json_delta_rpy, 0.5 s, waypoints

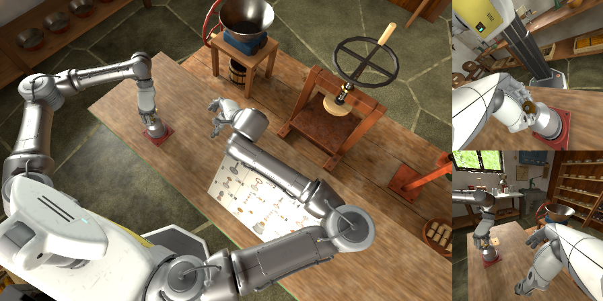R 564 -48 342, -21 45 -87, 90 43 0, 85, tips 10 0 134, 26 102 136, 7 101 135, -11 44 71. L 562 260 150, 1 0 -100, 86 50 1, 25, tips 16 -33 133, 26 -73 135, 7 -76 135, -11 -46 60. Base. Camera 155 -298 1155, 37 18 -91, 44 -90 0

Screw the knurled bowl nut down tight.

{"right": {"position": {"x": -0.3, "y": -0.4, "z": 0.1}, "rotation": {"roll": 0.1, "pitch": 0.0, "yaw": 0.0}, "grip": 0.83, "thumb": {"thumb_x": -0.5, "thumb_y": 0.1, "thumb_z": -0.1}, "index": {"index_x": 0.1, "index_y": 0.6, "index_z": -0.2}, "middle": {"middle_x": 0.0, "middle_y": 0.2, "middle_z": 0.0}, "ring": {"ring_x": -0.5, "ring_y": -0.2, "ring_z": -0.6}}, "left": {"position": {"x": -2.8, "y": -0.3, "z": 0.2}, "rotation": {"roll": 0.1, "pitch": 0.7, "yaw": 3.9}, "grip": 0.26, "thumb": {"thumb_x": 0.0, "thumb_y": 1.1, "thumb_z": 0.0}, "index": {"index_x": 0.0, "index_y": -1.0, "index_z": 0.0}, "middle": {"middle_x": 0.3, "middle_y": -1.1, "middle_z": 0.3}, "ring": {"ring_x": 0.0, "ring_y": 0.7, "ring_z": 0.6}}}
